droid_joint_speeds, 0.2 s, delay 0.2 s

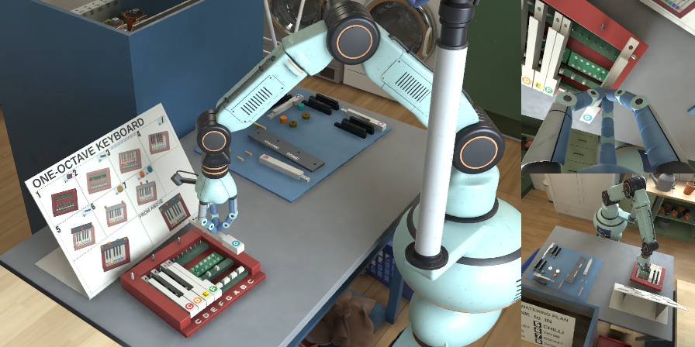R joints -49 40 91 -3 46 138, 354 422 111, -2 1 -100, 5 -100 -1, 1, tips 0 -14 146, 5 2 146, -6 2 146. Torso joints 320. Base. Camera -576 1213 1140, 57 -57 -59, -70 -71 1

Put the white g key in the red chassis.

[-0.14, 0.27, -0.27, 0.00, 0.01, 0.16, 0.99, 0.000, 0.000, 0.000, 0.000, 0.000, 0.000, 0.000, 0.000, 0.000, 0.000, 0.000, 0.000, 0.00]
